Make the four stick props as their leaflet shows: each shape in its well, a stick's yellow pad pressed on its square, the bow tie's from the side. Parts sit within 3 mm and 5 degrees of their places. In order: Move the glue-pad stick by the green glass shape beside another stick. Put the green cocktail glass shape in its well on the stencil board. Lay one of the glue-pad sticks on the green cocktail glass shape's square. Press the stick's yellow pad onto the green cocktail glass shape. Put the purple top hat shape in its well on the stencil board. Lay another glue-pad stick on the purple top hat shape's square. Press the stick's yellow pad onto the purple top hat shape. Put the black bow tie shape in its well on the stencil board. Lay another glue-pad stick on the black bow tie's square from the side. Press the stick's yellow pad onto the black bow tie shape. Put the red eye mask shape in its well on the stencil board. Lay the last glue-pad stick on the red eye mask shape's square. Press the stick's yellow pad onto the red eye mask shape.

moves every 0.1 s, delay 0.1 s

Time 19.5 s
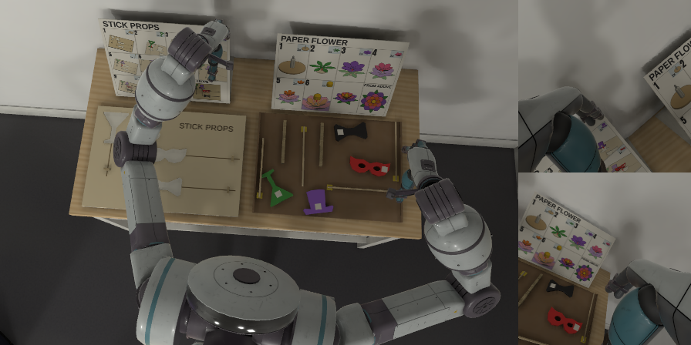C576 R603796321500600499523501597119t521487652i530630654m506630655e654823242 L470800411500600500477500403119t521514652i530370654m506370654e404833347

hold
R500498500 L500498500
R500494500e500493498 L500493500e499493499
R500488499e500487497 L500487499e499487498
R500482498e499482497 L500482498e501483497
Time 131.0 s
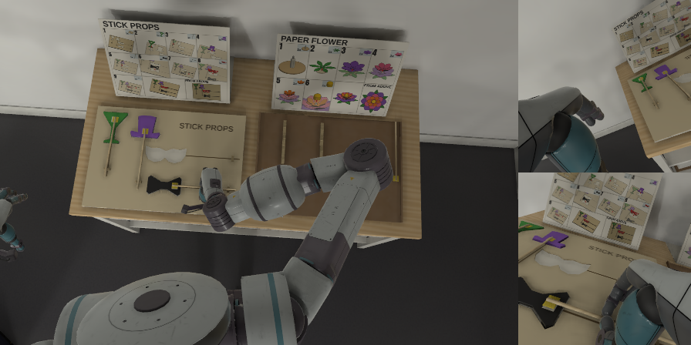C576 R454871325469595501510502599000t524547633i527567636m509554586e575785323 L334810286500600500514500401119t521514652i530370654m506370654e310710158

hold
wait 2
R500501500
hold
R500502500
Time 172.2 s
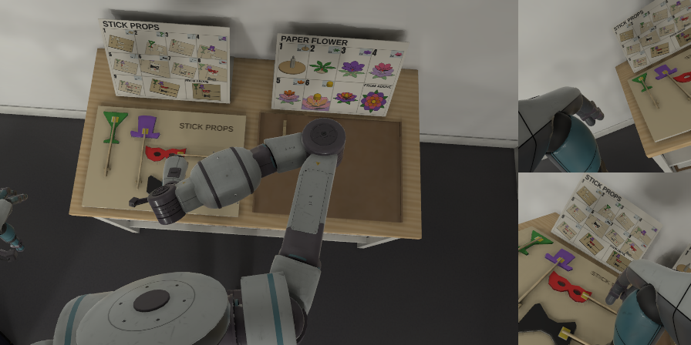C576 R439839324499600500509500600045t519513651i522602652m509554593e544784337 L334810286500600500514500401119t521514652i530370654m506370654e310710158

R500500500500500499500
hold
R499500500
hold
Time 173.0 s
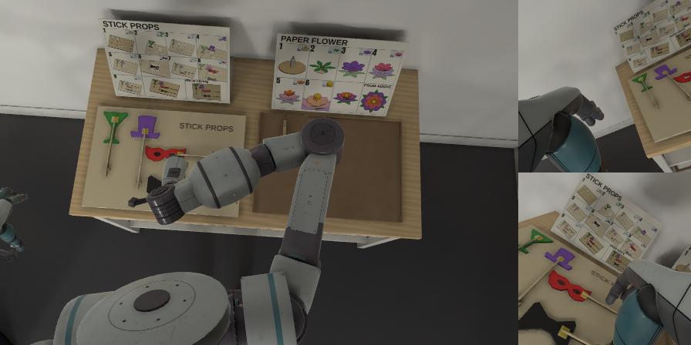C576 R439839324500600500509500600045t519513651i522602652m509554593e544784337 L334810286500600500514500401119t521514652i530370654m506370654e310710158

hold
hold
hold
hold
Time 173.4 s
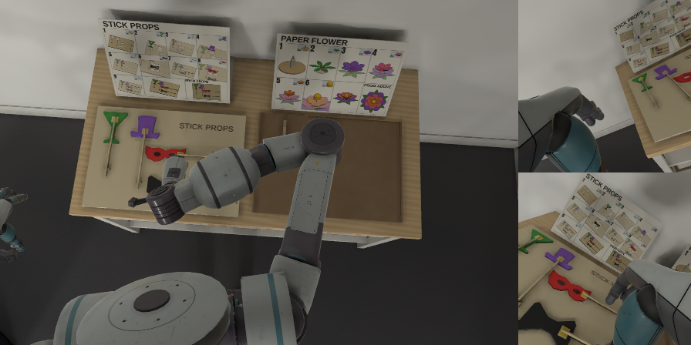C576 R439839324500600500509500600045t519513651i522602652m509554593e544784337 L334810286500600500514500401119t521514652i530370654m506370654e310710158

done
